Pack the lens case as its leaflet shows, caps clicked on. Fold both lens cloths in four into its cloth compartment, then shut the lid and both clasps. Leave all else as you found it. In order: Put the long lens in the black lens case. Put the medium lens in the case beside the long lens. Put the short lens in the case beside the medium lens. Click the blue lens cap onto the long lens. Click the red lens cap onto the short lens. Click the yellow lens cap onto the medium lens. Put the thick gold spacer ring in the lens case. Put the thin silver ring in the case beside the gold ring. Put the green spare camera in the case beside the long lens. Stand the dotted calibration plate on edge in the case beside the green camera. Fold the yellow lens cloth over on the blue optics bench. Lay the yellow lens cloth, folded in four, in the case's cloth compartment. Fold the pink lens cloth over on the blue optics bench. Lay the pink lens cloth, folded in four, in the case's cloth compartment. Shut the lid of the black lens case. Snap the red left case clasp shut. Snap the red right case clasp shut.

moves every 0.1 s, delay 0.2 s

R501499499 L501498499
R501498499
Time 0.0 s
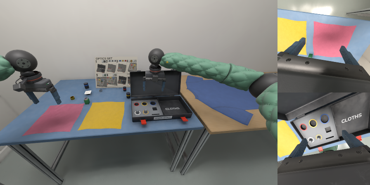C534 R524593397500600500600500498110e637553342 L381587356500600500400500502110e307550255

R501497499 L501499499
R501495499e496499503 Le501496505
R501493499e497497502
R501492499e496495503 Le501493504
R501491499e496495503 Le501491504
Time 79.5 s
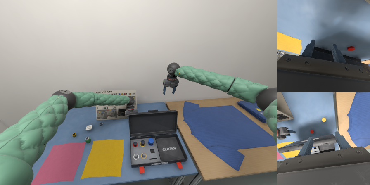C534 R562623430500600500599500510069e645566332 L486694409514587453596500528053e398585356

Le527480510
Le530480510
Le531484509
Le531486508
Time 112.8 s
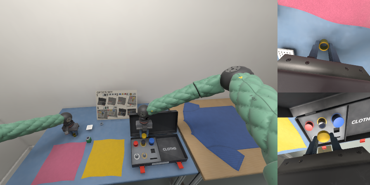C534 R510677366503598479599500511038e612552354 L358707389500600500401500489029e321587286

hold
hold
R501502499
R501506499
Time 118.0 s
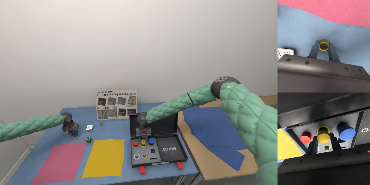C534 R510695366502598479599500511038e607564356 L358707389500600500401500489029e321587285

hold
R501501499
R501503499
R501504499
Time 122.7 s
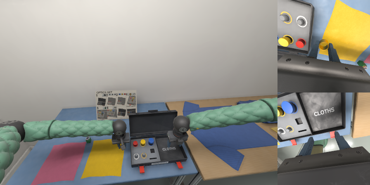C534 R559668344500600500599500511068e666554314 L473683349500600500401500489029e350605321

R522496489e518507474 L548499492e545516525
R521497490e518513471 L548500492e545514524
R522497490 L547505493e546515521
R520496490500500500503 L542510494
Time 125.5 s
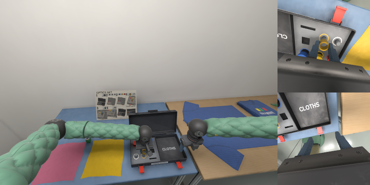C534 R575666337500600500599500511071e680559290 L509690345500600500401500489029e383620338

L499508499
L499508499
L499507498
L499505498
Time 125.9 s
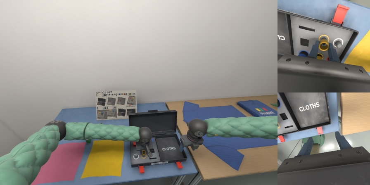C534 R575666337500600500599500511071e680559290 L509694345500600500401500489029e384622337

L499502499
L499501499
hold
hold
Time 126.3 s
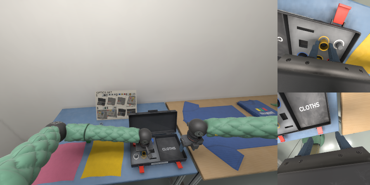C534 R575666337500600500599500511071e681559290 L509696345500600500401500489029e384623336

hold
L499500499
L499501499
L499504499
L499505499e504500502
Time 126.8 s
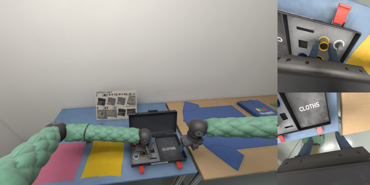C534 R575666337500600500599500511071e680559290 L508697345500600500401500489029e384623336

L499506499
L499505499
L499504499
L500502499
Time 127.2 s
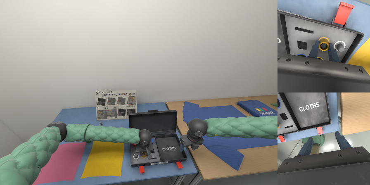C534 R575666337500600500599500511071e680559290 L508699345500600500401500489029e384624336

hold
hold
hold
L499500499500500500510
hold
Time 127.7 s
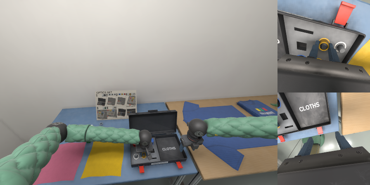C534 R576666337500600500599500511071e681559290 L509700345500600500401500489029e385624336

hold
hold
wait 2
L499488499
L498477499500500500503
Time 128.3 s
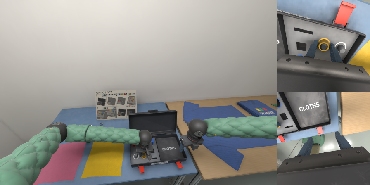C534 R575666337500600500599500511071e680559290 L509701345500600500401500489039e384624336

L493466502
L485463505e487480505
L472472510e476478500
L460484515e467480492
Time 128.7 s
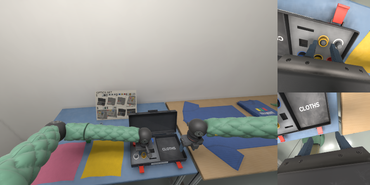C534 R575666337500600500599500511071e680559290 L508693345500600500401500489042e383621337

L453494517e463483486
L453495519e464483485
L454496518e466484484
L454496518500500500503e467484483
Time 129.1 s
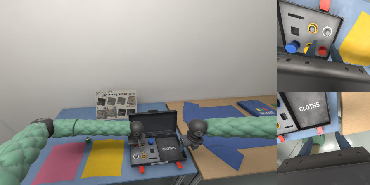C534 R575666337500600500599500511071e680559290 L493685351500600500401500489042e369613334

L454497518e469485482
L453497518e470484482
L452496518e472484482
L453496519e474484482
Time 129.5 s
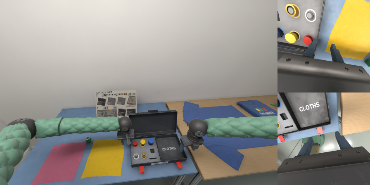C534 R576666337500600500599500511071e681559290 L475684358500600500401500489045e355606326

L453497519e476485482
L454497519
L455497523
L458498528
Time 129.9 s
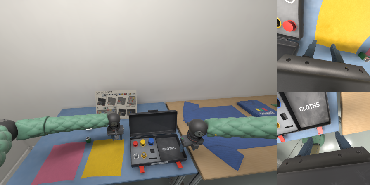C534 R576666337500600500599500511071e681559290 L457683366500600500401500489045e343599318

L463499532
L466500535500500500503
L469500537e502494505
L469500539e505496508
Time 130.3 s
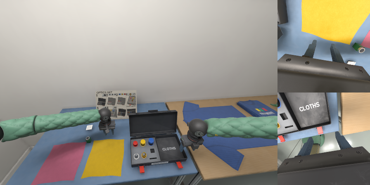C534 R576666337500600500599500511071e682559290 L440683378500600500401500489045e337595312

L470500539e505497508
L470501537e507499509
L469500539
L470500538
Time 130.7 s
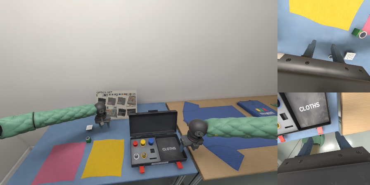C534 R576666337500600500599500511071e681559290 L427683393501600499401501489048e336592312

L470501537
L471503536
L475512531
L482522523e517511515
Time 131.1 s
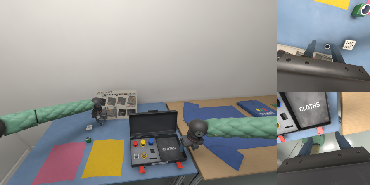C534 R576666337500600500599500511071e682559290 L415685410501600499401501489048e339592315

L491524512e515511512
L496519504
L500509499
L500503498
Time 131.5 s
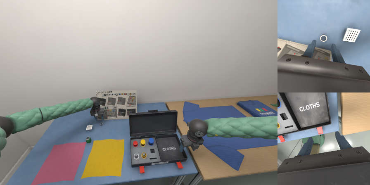C534 R576666336500600500599500511071e682559290 L407692420501600499401501489048e343594318

hold
hold
hold
hold
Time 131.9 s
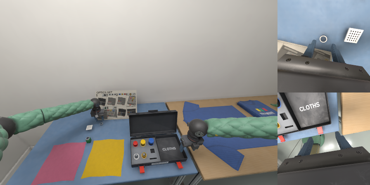C534 R576666336500600500599500511071e682559290 L406695420500600500401500489048e343596318

L501499499
hold
L501498499
hold
hold
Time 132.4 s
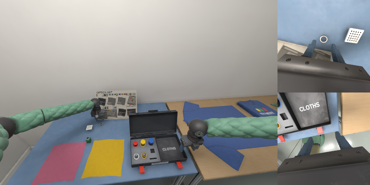C534 R576666337500600500599500511071e682559290 L407695420500600500401500489048e343596318

hold
L500503499
L500508499500500500497
L500515499
L500519499
L500521499501500501500
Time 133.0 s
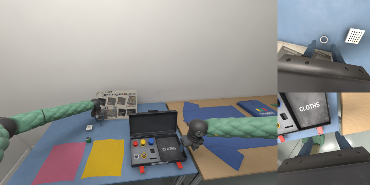C534 R576666337500600500599500511071e682559290 L407697420500600500401500489048e344597319

L500520500501500501497
L500516499
L499509499
hold
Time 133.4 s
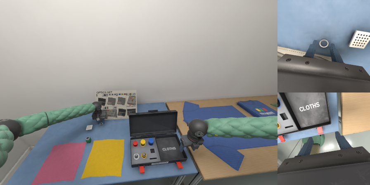C534 R576666337500600500599500511071e682559290 L407705420500600500401500489042e346601319

L500500499
hold
hold
L500498499500500500476
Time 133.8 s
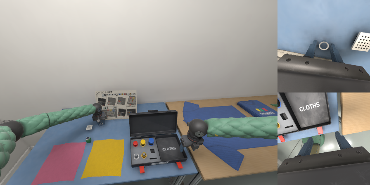C534 R576666336500600500599500511071e682559290 L407708420500600500401500489042e347602319

hold
hold
hold
hold
hold
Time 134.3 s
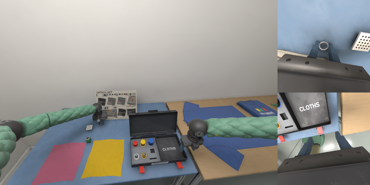C534 R576666337500600500599500511071e682559290 L407708420500600500401500489029e347602320

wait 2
L499489499e503496505
L499477499e499490504
L500462498e496486503
L503455494e493484500
L509457485
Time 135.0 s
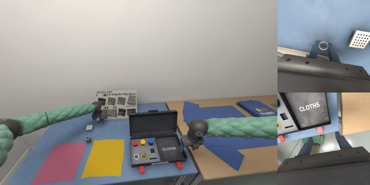C534 R576666336500600500599500511071e682559289 L407702420500600500401500489029e346599319

L517467473
L524480464
L527491460
L528496457
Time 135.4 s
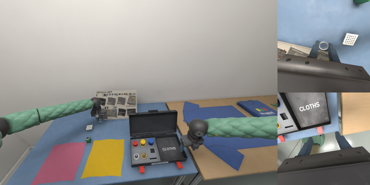C534 R576666337500600500599500511071e682559290 L412687413499600501401500489029e340593316

L527497458e497500496
L528497457
L529496457
L529496457
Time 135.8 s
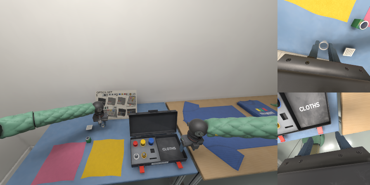C534 R576666337500600500599500511071e682559290 L423686396499600501401500489029e336592312

L528496458
L527497458
L527497458e504505503
L530497458
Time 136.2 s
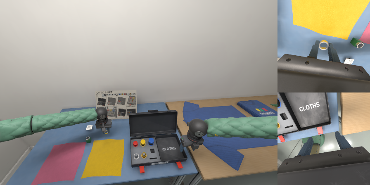C534 R576666337500600500599500511071e682559290 L435685379499600501401500489029e335594310

L532497463
L537498467
L541499472
L544499476e526516523
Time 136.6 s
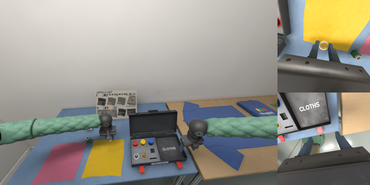C534 R576666337500600500599500511071e681559290 L447684363500600500401500489029e336596310

L545500479e530516525
L547500480e533517526
L546500481e535519524
L546500481e536520523
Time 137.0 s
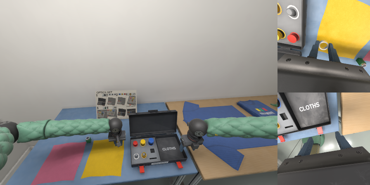C534 R576666337500600500599500511071e681559290 L466684354499600500401499489029e346603318

L545501480e538519522
L545505481e539520521
L540510484e537520517
L529513489
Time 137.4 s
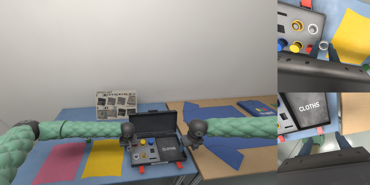C534 R576666337500600500599500511071e681559290 L485685346499600500401499489029e360610327

L515512494
L505508497
hold
hold
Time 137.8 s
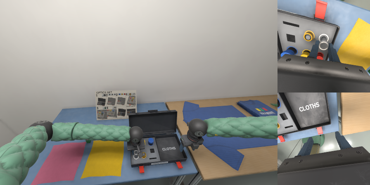C534 R575666337500600500599500511071e680559290 L495690343499600500401499489029e370617332

hold
hold
hold
hold
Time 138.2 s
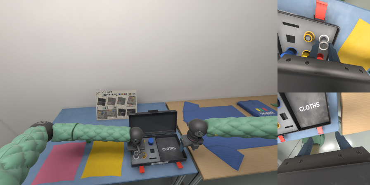C534 R576666337500600500599500511071e681559290 L495691343500600500401500489029e371618332

L498498500
hold
hold
hold
L499502499
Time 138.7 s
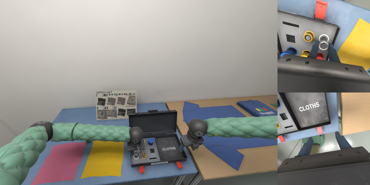C534 R576666337500600500599500511071e681559290 L495690343500600500401500489029e371617332

L499504499
L499507498
L499509498
L499510498
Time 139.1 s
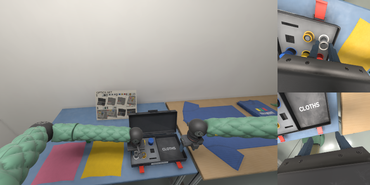C534 R576666337500600500599500511071e681559290 L495692343500600500401500489029e371618332

L499510499
L499507499
L499504499
L499501499
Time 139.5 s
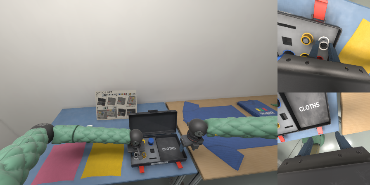C534 R576666337500600500599500511071e681559290 L495696343500600500401500489029e371620331

hold
hold
L499500499
L499502499
L499504499
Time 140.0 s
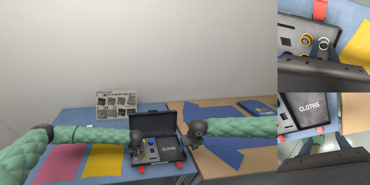C534 R576666337500600500599500511071e681559290 L495697343500600500401500489029e371621330

L499505499
L499506499
L499506499
L499504499
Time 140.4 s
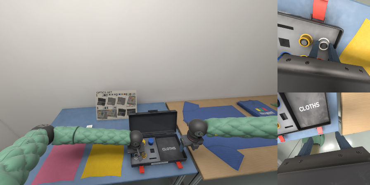C534 R576666337500600500599500511071e681559290 L495699343500600500401500489029e372621330

L499502499
hold
hold
L500500498500500500510
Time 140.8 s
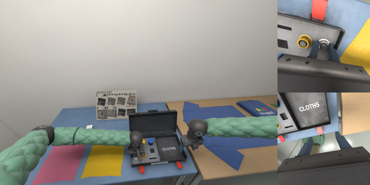C534 R576666337500600500599500511071e681559290 L495701343500600500401500489029e372622329

L500500498500500500507
hold
L499499499
hold
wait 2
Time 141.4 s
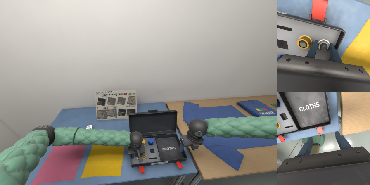C534 R576666337500600500599500511071e681559290 L495701343500600500401500489036e372623329

L499489499e501493505
L498478499e499489506
L494466501e493483506
L487463502500500499503e486480503
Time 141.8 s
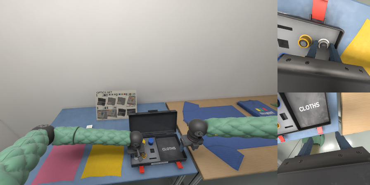C534 R576666337500600500599500511071e681559290 L495699343500600500401500489036e372622330

L473469505500501499500
L460482507500501500505
L451491509500501500500
L451494508500501500500
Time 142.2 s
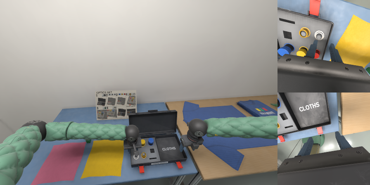C534 R575666337500600500599500511071e680559290 L487686344500600500400501490041e365614330

L451495509500501500500e465478479
L452494509500501500504
L453494509500501500500
L453495508500501500500
